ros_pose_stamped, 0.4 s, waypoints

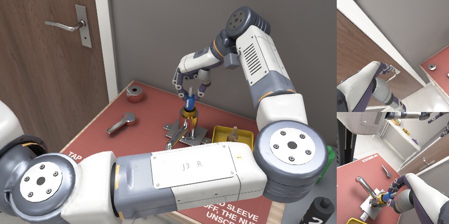R 492 -263 1000, 0 0 -100, -20 98 0, 16, tips 16 31 124, 25 61 125, 7 63 125, -10 43 56, -22 42 51. L 451 142 1217, 0 0 -100, -100 0 0, 96, tips 15 12 123, 21 -106 124, 4 -106 125, -13 -107 122, -28 -104 102. Camera -84 -478 1487, 67 32 -67, 45 -89 3
right_pose: {position: {x: 0.4921, y: -0.2635, z: 0.9995}, orientation: {x: 0.102, y: -0.995, z: -0.002, w: 0.002}}
right_gripper: {position: 0.0161}
right_thumb: {thumb_x: 0.0157, thumb_y: 0.0308, thumb_z: 0.1242}
right_index: {index_x: 0.0249, index_y: 0.0610, index_z: 0.1252}
right_middle: {middle_x: 0.0067, middle_y: 0.0627, middle_z: 0.1250}
right_ring: {ring_x: -0.0099, ring_y: 0.0429, ring_z: 0.0561}
right_little: {little_x: -0.0218, little_y: 0.0417, little_z: 0.0507}
left_pose: {position: {x: 0.4511, y: 0.1416, z: 1.2171}, orientation: {x: 0.707, y: -0.707, z: 0.000, w: 0.000}}
left_gripper: {position: 0.0960}
left_thumb: {thumb_x: 0.0151, thumb_y: 0.0120, thumb_z: 0.1231}
left_index: {index_x: 0.0211, index_y: -0.1057, index_z: 0.1242}
left_middle: {middle_x: 0.0040, middle_y: -0.1062, middle_z: 0.1253}
left_ring: {ring_x: -0.0125, ring_y: -0.1069, ring_z: 0.1216}
left_little: {little_x: -0.0281, little_y: -0.1044, little_z: 0.1022}

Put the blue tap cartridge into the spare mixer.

right_pose: {position: {x: 0.4919, y: -0.2640, z: 0.9749}, orientation: {x: 0.100, y: -0.995, z: -0.002, w: 0.002}}
right_gripper: {position: 0.0015}
right_thumb: {thumb_x: 0.0198, thumb_y: 0.0597, thumb_z: 0.1131}
right_index: {index_x: 0.0216, index_y: 0.0464, index_z: 0.1194}
right_middle: {middle_x: 0.0055, middle_y: 0.0492, middle_z: 0.1190}
right_ring: {ring_x: -0.0101, ring_y: 0.0427, ring_z: 0.0560}
right_little: {little_x: -0.0207, little_y: 0.0399, little_z: 0.0520}
left_pose: {position: {x: 0.4517, y: 0.1418, z: 1.2168}, orientation: {x: 0.707, y: -0.707, z: 0.000, w: 0.000}}
